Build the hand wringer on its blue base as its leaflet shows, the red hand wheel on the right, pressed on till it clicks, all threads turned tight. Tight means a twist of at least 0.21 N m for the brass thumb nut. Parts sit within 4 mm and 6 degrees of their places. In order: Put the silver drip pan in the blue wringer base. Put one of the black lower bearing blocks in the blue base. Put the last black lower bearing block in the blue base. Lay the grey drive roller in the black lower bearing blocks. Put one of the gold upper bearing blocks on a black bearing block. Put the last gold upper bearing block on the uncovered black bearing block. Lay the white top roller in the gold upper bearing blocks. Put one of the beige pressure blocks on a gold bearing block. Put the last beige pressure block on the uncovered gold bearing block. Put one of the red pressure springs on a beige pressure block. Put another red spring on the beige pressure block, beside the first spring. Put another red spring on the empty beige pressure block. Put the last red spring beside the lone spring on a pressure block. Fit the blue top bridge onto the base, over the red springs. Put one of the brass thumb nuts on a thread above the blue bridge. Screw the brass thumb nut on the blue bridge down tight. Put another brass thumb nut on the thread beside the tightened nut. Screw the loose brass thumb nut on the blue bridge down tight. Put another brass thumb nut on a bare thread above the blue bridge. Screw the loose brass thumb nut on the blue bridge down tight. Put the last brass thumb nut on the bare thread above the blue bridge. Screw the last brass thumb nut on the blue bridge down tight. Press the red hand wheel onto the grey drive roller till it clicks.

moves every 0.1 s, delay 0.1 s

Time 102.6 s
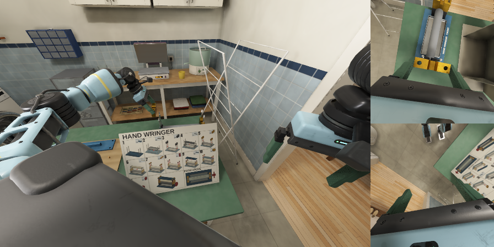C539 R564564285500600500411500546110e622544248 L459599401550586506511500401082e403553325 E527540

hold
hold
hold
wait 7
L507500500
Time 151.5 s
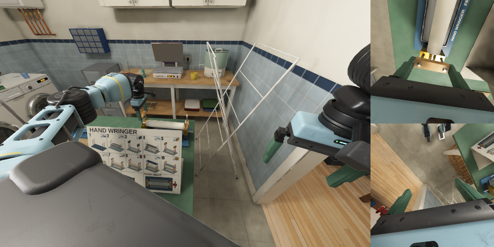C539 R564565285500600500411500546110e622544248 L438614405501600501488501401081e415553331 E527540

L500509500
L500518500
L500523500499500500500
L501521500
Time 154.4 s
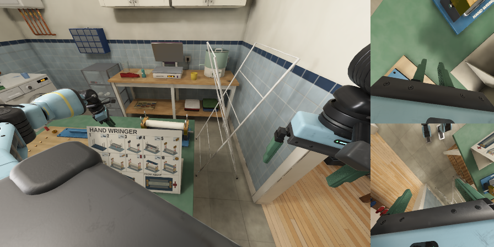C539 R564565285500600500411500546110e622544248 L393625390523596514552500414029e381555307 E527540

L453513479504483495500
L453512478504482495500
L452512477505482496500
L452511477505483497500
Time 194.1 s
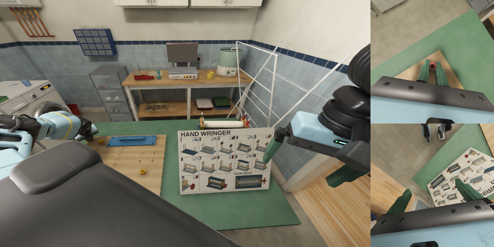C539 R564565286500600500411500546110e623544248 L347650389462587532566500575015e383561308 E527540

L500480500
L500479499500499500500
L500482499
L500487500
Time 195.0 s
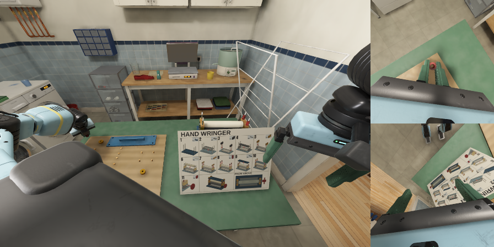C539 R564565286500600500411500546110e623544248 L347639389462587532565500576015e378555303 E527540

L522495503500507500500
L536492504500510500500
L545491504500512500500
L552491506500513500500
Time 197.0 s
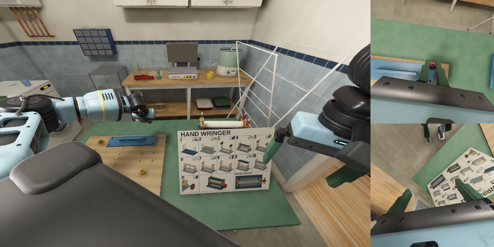C539 R564565285500600500411500546110e622544248 L451619399503587550600500493015e394552319 E527540

L554489506500515500500
L554488506500515499500
L554488506500514499500e532495517
L554488506500514500500
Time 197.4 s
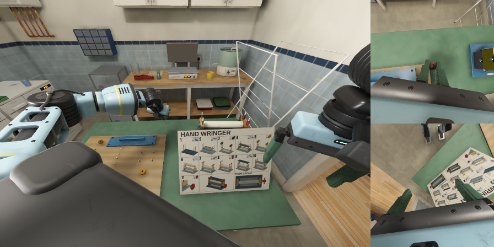C539 R564565285500600500411500546110e622544248 L477614402516587548595500469015e409551328 E527540

L554488505500514500500
L554489505500514500500
L554489506500515500500
L553489505500515500500
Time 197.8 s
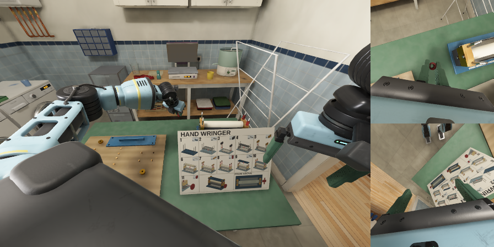C539 R564564285500600500411500546110e622543248 L498609404524587544588500452015e421551333 E527540

L553488505500514499500
L551489505500513499500
L546491505501512500500
L534495503501510500500
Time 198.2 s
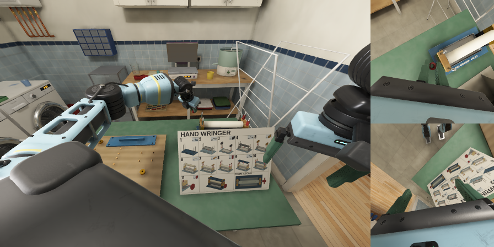C539 R564564285500600500411500546110e622543248 L520605406533587537576499435015e440551336 E527540

L522497502500506500500
L510499501500503500500
hold
hold
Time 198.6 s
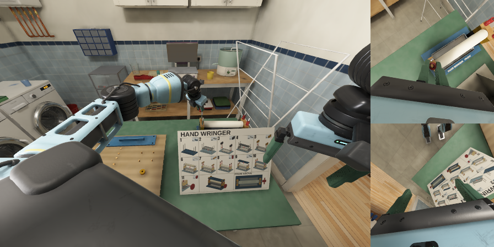C539 R564564285500600500411500546110e622543248 L528604406536587535570500429015e450551336 E527540

hold
hold
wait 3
L504501504
L508502508
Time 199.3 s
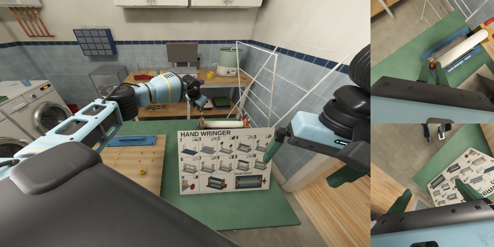C539 R564564285500600500411500546110e622544248 L528604406536587535570500429015e450552336 E527540

L509503508
L507503506
L503505503
L501507501501500500500
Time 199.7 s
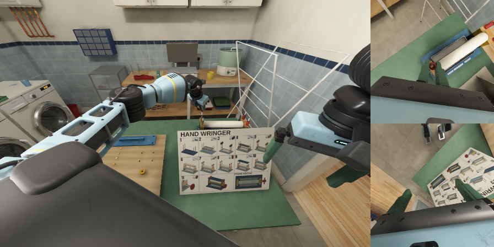C539 R564565285500600500411500546110e622543248 L531605409536587535570500429015e457553335 E527540

L500509500
L500509500
L500508500
L500508500
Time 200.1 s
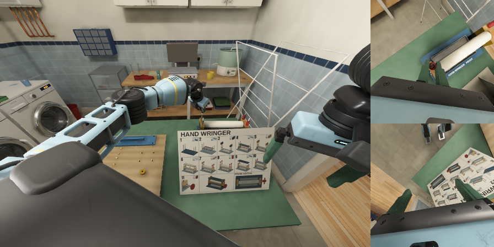C539 R564564285500600500411500546110e622543248 L532608410536586536570500429015e458554335 E527540

L500508500
L500508500
hold
hold
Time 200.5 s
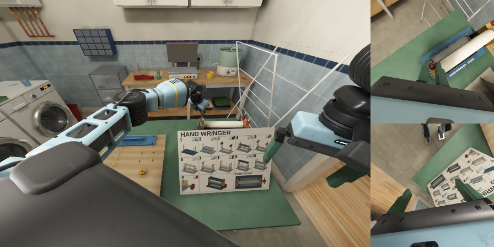C539 R564564285500600500411500546110e622543248 L532612410536586536570500429015e458556335 E527540

L499500500
hold
L500501500
L500506500
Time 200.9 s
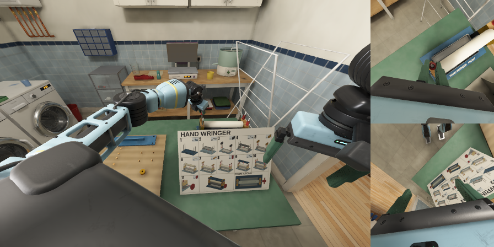C539 R564564285500600500411500546110e622543248 L531612410536586536570500429015e458556335 E527540

L500512500
L500515500499500500500
L501514500
L501511500
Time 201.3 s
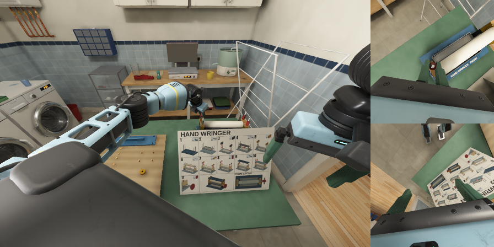C539 R564564285500600500411500546110e622544248 L531617410536587535570500429015e459559334 E527540

L500508500
hold
L500502500500500500514
L500500500
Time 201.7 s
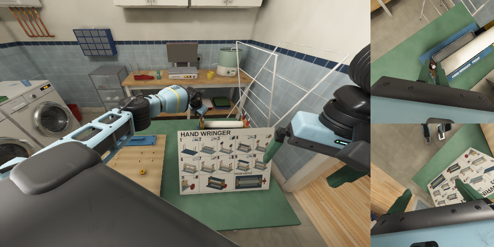C539 R564564285500600500411500546110e622543248 L531620410536587535570500429015e460561334 E527540

hold
hold
hold
hold
L495492496500501500500
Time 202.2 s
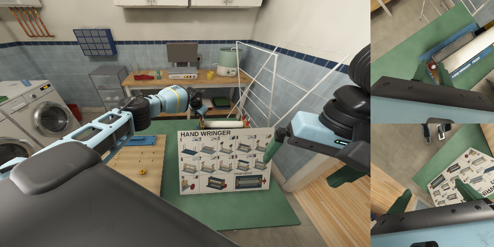C539 R564564285500600500411500546110e622543248 L532620410536587535570500429029e460561334 E527540

L488485491500502500500
L476486483500505500500
L466492474499509500500e443489503
L460499470499511500500
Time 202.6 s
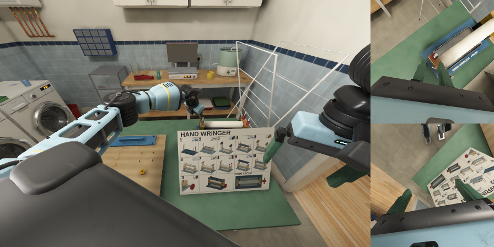C539 R564564285500600500411500546110e622543248 L524615404537587533566500425029e449558336 E527540

L458504468499513500500
L457510467499513500500
L457510467499513499500
L458512467499514499500
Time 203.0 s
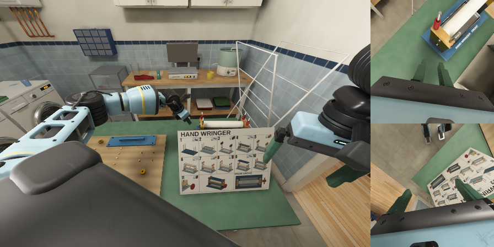C539 R564565286500600500411500546110e622544248 L506617391542587527552501415029e423556333 E527540

L458513468499514500500
L458514468499513500500
L457513468499513500500
L457512467499513500500
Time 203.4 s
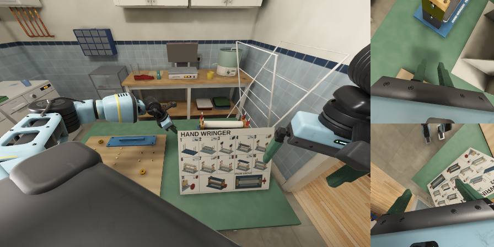C539 R564565285500600500411500546110e622544248 L488622378547586518535501406029e403557325 E527540

L458510467499512500500
L457510468499512500500
L457509468499512500500
L457508467499512500500
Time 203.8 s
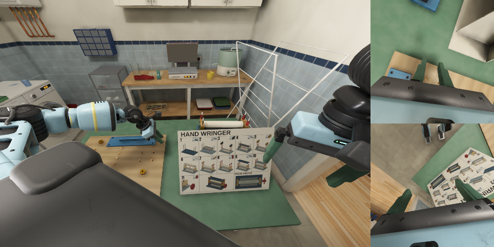C539 R564565286500600500411500546110e622544248 L469627364549587509517501401029e387557313 E527540

L457507467499512500500
L457506466499511500500
L457506466499511499500
L457505466499511499500
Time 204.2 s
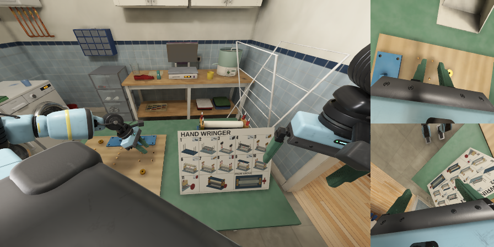C539 R564565286500600500411500546110e623544248 L451630350550587501501500400029e375553300 E527540

L457505467499511500500e481489467
L457504467499510500500
L457503467500510500500
L457503465500510500500
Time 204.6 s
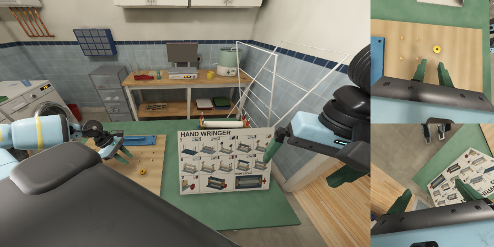C539 R564565285500600500411500546110e622544248 L432632336550587493485500401029e367548285 E527540

L457502466499511500500
L457502466499510500500
L457502467499510500500e494492470
L457502466500510500500e495494470
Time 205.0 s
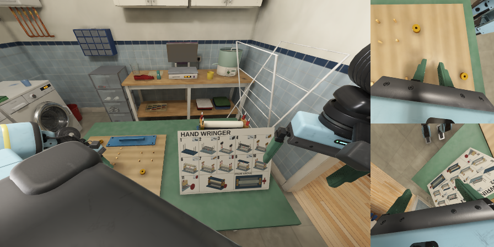C539 R564565285500600500411500546110e622544248 L413633321548587485471500404029e363542271 E527540

L457502467500510499500e497494473
L457503466499510500500e498493476
L457505466499511500500e499495479
L457506467500512500500
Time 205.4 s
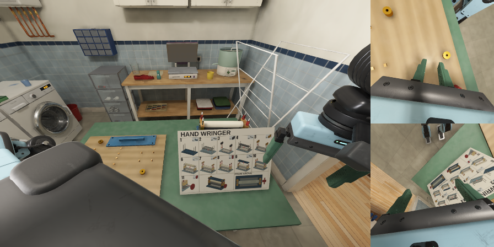C539 R564565285500600500411500546110e622544248 L395634307545587478457500410029e362539259 E527540

L457508466500512500500
L460510468500512500500
L463512472499511500500
L474513481499510500500
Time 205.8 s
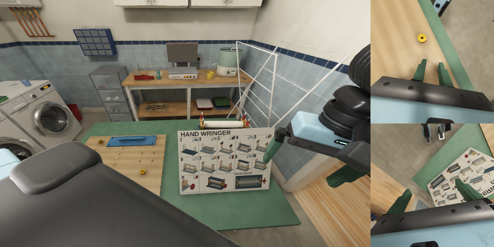C539 R564565285500600500411500546110e622544248 L377638293541587471442501419029e362538253 E527540

L485512489500508500500e499507502
L494508496
hold
hold
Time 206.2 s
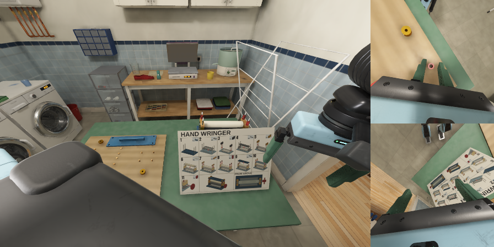C539 R564565286500600500411500546110e622544248 L371642289538586467435501424029e361540253 E527540

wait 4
L501500500
hold
hold
hold
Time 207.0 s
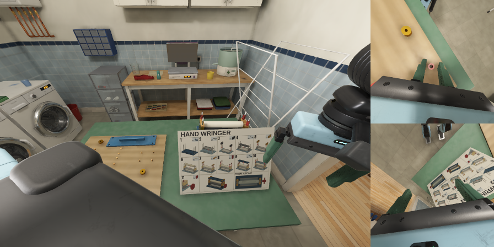C539 R564565286500600500411500546110e622544248 L371642289538586468435500424029e361540253 E527540

L500506501
L500511501501501501500
L500514502
L499514501
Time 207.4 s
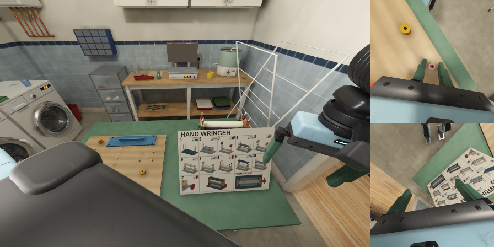C539 R564565286500600500411500546110e622544248 L371645289537587468434501425029e361541254 E527540

L499512500
L500510499
hold
hold
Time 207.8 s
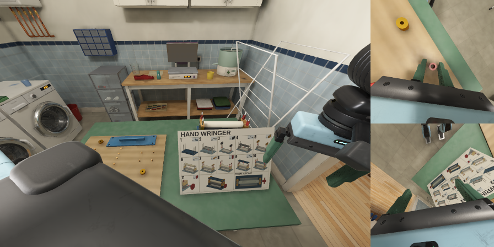C539 R564565286500600500411500546110e622544248 L371650289537587468434501425029e361543258 E527540

hold
L500500500500500500478
hold
hold
hold
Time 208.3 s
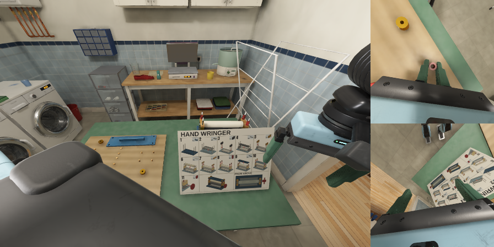C539 R564565286500600500411500546110e622544248 L371650289537587468434501425016e361544258 E527540

L500497500
L500490500
L500483500
L500478500
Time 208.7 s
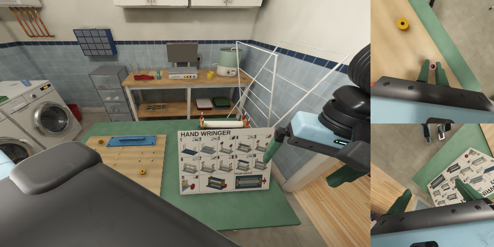C539 R564565285500600500411500546110e623544248 L371649289537587468434501425016e361542257 E527540

L500479500e501492488
L500484500e501495490
L500490500
L501496500
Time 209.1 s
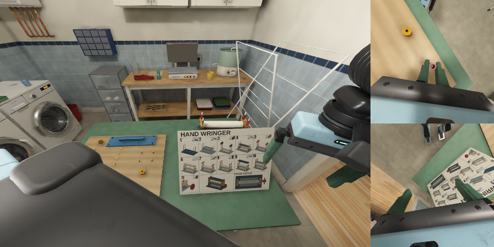C539 R564565285500600500411500546110e622544248 L371640289537587468434501425016e361538252 E527540

hold
hold
hold
L509498507500498500500
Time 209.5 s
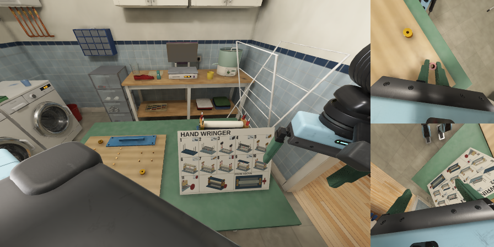C539 R564564285500600500411500546110e622543248 L371639289537587468434501425016e362538251 E527540

L520496514500497500500
L532493522500497500500
L540491528500496500500
L544490531500495500500e500504516
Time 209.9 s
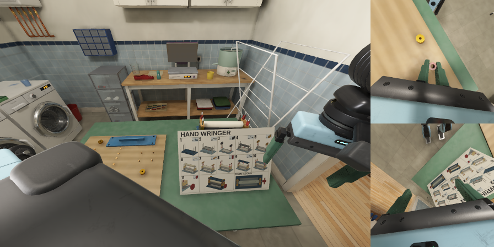C539 R564564285500600500411500546110e622543248 L381637296538587469437500422016e362537254 E527540

L545490532500494500500e500507518
L545490532500494500500e501507521
L546491531500495500500e502507524
L546491531500495500500e503508526
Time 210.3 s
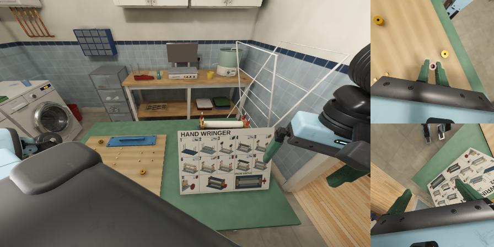C539 R564565285500600500411500546110e622543248 L401632310541587472444500417016e362540262 E527540

L546490532500494499500e505509529
L546490532500494499500e506510529
L546490532501495500500
L546490532501495500500
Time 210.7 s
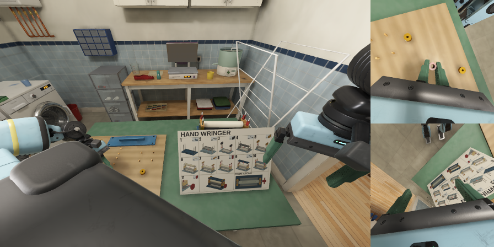C539 R564565285500600500411500546110e622544248 L421628323543587475451500413016e364544274 E527540

L545490532500494500500
L545490532500494500500
L546490532501494500500
L546490531501494500500
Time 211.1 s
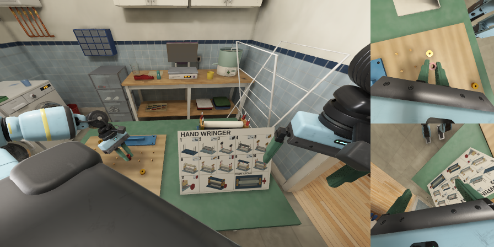C539 R564564285500600500411500546110e622543248 L441624336545587479458500409016e369548289 E527540

L546490532501494500500
L546490532500494500500
L546490532500494500500e529506535
L545490531501494500500
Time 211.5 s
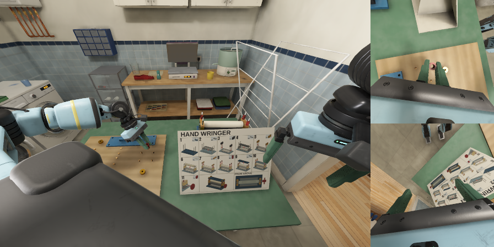C539 R564564285500600500411500546110e622544248 L461619350547587483466499406016e379553305 E527540

L545489531501494500500
L546490531501493500500
L546489532501493500500
L546489532501493500500
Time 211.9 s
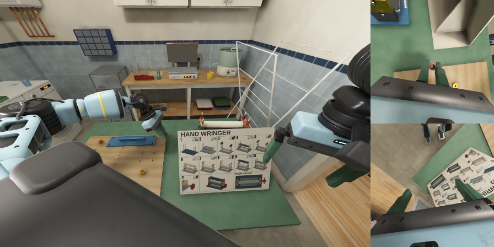C539 R564565286500600500411500546110e623544248 L480615363548587488475500403016e393555319 E527540

L546488531501493500500
L546489531501493500500e544496522
L546489531501492500500
L546488531501492500500
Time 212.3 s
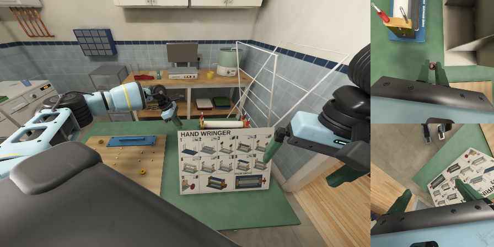C539 R564565286500600500411500546110e623544248 L500610377549587492485500401016e412555329 E527540

L545489531501493500500
L543490530501493500500
L540490527501493500500
L530493521501495500500
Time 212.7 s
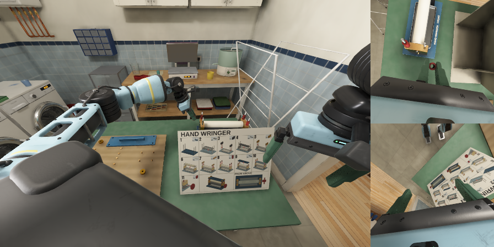C539 R564565286500600500411500546110e622544248 L519605389550587498496500400016e434554336 E527540

L519497514501497500500
L508499507500498499500
hold
L499500501
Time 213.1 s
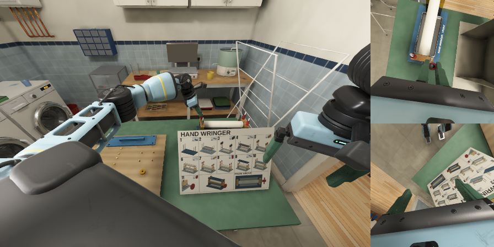C539 R564565286500600500411500546110e622544248 L527604394551586500500500400016e447554336 E527540

hold
hold
hold
hold
hold
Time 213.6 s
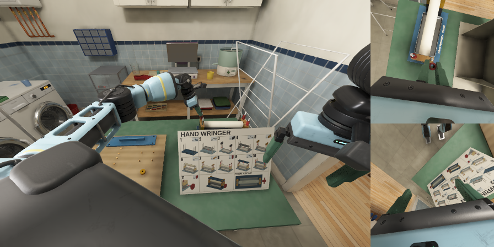C539 R564565286500600500411500546110e622544248 L527604394551586500500500400016e447554336 E527540

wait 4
L506502500501500501500
L512504500
L514504500
L511504500
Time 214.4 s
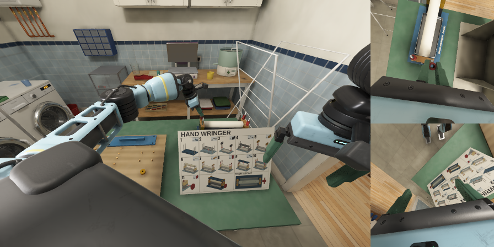C539 R564565286500600500411500546110e623544248 L529604394550587500500500400016e450554336 E527540

L506505500
L501507500
L499508500
L500509500
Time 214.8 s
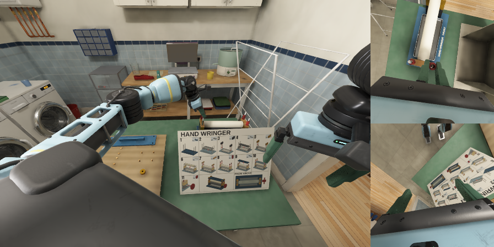C539 R564565286500600500411500546110e622544248 L532607394550587500500500400016e454555336 E527540

L500509500
L500508500
L500508500
L500508500
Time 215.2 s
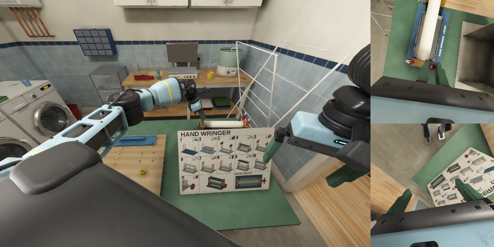C539 R564565286500600500411500546110e622544248 L532611394550587500500500400016e454557336 E527540

hold
hold
hold
hold
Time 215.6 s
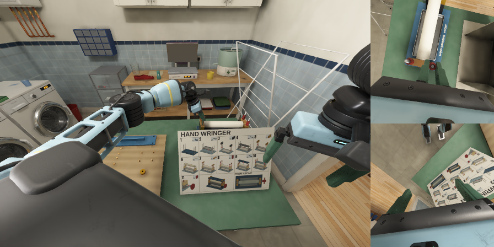C539 R564565286500600500411500546110e622544248 L532613394550587500500500400016e454558335 E527540

L500506500
L500512500
L500516500
L500514500
